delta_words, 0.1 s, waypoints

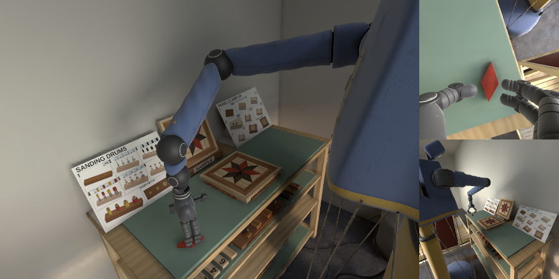R -147 710 641, -1 100 0, 34 0 -94, 43, tips 0 -33 159, 15 32 161, -15 32 160. Camera 773, -5 46 89, 99 10 0

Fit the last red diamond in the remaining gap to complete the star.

R down 10 open 1t500499500i500500500m500500500
